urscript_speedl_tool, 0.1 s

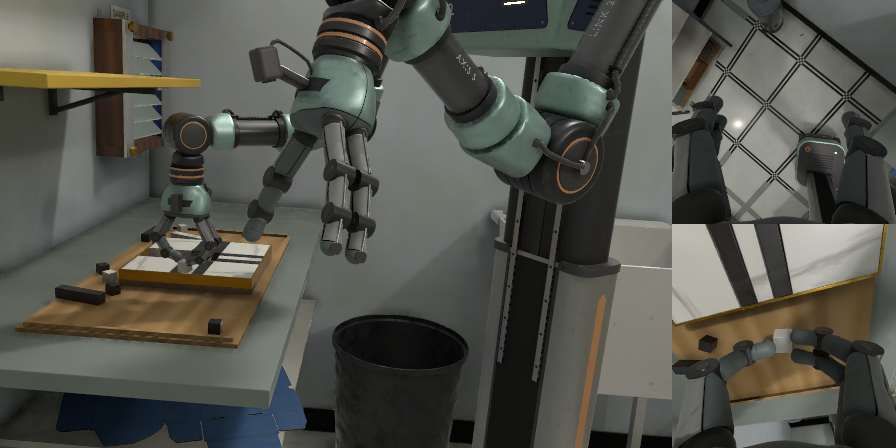R -253 334 1074, 0 100 0, 97 0 -23, 14, tips 0 -17 130, 12 14 131, -12 14 131. L -26 121 491, -22 92 -32, -55 16 82, 126, tips 0 75 145, 12 -74 147, -12 -74 147. Base. Camera 410, 1 22 97, 100 -6 0

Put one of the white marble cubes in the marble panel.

speedl(in_tool([0.237, -0.017, 0.000, 0.00, 0.00, -0.37]), a=5) # right
rq_move(255) # right
set_thumb([0.000, 0.000, 0.000]) # right
set_index([0.000, 0.000, 0.000]) # right
set_middle([0.000, 0.000, 0.000]) # right
speedl(in_tool([0.000, 0.000, 0.000, 0.00, 0.00, 0.00]), a=5) # left
rq_move(0) # left
set_thumb([0.000, 0.000, 0.000]) # left
set_index([0.000, 0.000, 0.000]) # left
set_middle([0.000, 0.000, 0.000]) # left
set_base([0.000, 0.000, 0.00])
